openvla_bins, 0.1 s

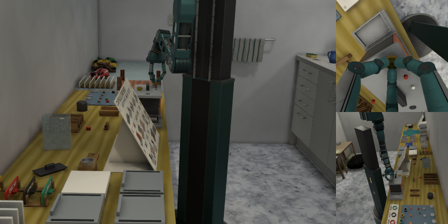R -66 -169 2164, -3 96 27, 51 25 -82, 13, tips 0 -15 153, 12 7 151, -14 8 153. Base. Camera 620, 3 -96 -27

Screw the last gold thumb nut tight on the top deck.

128 127 127 129 108 122 28 128 128 128 128 128 128 128 128 128 128 128 128
